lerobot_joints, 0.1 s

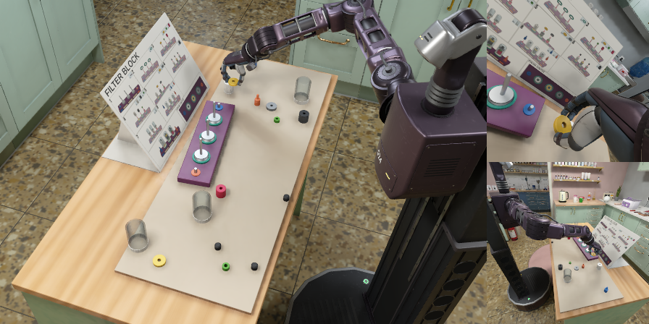R joints 61 95 -81 97 -123 45 -125, 390 -555 112, 0 -1 -100, 82 -57 1, 28, tips 13 17 104, 20 56 106, 5 58 105, -8 34 51, -18 34 46. Torso joints 684. Base. Camera 562 749 1168, -11 -67 -74, -99 13 4
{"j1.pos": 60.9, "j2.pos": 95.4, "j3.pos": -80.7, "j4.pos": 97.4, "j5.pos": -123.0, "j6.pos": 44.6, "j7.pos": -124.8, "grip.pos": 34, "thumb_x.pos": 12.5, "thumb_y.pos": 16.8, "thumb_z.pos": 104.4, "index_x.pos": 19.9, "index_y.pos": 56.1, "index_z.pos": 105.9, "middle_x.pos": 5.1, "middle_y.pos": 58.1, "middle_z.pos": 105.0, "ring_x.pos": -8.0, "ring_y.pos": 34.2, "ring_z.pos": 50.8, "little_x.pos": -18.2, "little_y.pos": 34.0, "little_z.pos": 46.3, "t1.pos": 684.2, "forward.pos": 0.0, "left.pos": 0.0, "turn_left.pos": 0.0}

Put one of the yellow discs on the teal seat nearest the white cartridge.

{"j1.pos": 62.3, "j2.pos": 92.1, "j3.pos": -76.9, "j4.pos": 100.6, "j5.pos": -122.2, "j6.pos": 49.7, "j7.pos": -127.4, "grip.pos": 16, "thumb_x.pos": 13.6, "thumb_y.pos": 22.2, "thumb_z.pos": 103.5, "index_x.pos": 19.3, "index_y.pos": 50.8, "index_z.pos": 105.0, "middle_x.pos": 5.1, "middle_y.pos": 57.2, "middle_z.pos": 104.3, "ring_x.pos": -8.1, "ring_y.pos": 34.2, "ring_z.pos": 50.6, "little_x.pos": -18.1, "little_y.pos": 34.0, "little_z.pos": 46.3, "t1.pos": 684.2, "forward.pos": 0.1, "left.pos": -0.1, "turn_left.pos": 0.0}
